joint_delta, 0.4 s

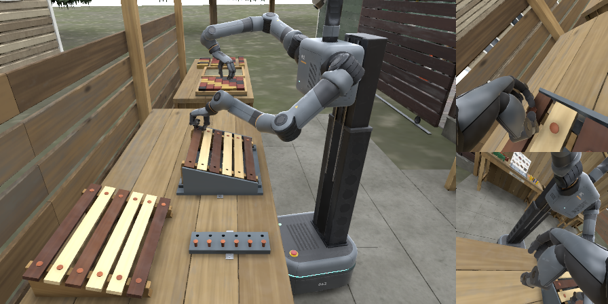R joints 101 98 -103 98 139 -104 -124, 416 -419 292, 0 1 -100, -77 64 0, 43, tips 17 17 124, 26 77 125, 6 76 125, -15 77 121. L joints 47 17 -62 86 14 -53 40, 613 -125 113, 24 -5 -97, -76 61 -22, 2, tips 16 -32 107, 25 -56 109, 6 -44 67, -13 -42 59. Torso joints 707. Base. Camera 692 1238 702, -15 -87 -47, -99 17 -1

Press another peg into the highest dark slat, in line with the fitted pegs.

R500498500497500499499500t500500500i500500500r500500500 L497499499497496504501498t500500500i500500500m500500500r500500499
